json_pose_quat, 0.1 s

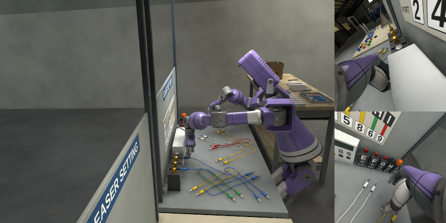R 460 -282 202, -3 -3 -100, 95 -33 -2, 68, tips 15 4 124, 24 86 126, 6 90 125, -10 40 66. L 580 174 79, 8 3 -100, 35 -94 1, 10, tips 13 -35 124, 24 -59 127, 7 -60 126, -10 -44 56. Base. Camera 230 1660 899, 29 -90 -32, -96 -29 -5
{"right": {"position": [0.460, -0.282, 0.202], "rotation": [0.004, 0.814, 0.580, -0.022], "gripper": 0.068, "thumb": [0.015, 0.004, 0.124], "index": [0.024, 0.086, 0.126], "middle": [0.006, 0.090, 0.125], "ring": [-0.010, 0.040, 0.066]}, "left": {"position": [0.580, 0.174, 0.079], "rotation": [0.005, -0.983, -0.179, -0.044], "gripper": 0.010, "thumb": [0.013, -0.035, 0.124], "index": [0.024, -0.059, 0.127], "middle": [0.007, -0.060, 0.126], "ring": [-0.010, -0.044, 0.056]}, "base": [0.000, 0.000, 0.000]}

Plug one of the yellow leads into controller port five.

{"right": {"position": [0.453, -0.228, 0.188], "rotation": [0.002, 0.843, 0.537, -0.032], "gripper": 0.047, "thumb": [0.015, 0.017, 0.124], "index": [0.024, 0.075, 0.126], "middle": [0.006, 0.078, 0.125]}, "left": {"position": [0.564, 0.190, 0.106], "rotation": [0.001, -0.994, -0.101, -0.038], "gripper": 0.019, "thumb": [0.014, -0.029, 0.124], "index": [0.023, -0.066, 0.126], "middle": [0.007, -0.066, 0.126], "ring": [-0.010, -0.043, 0.061]}}
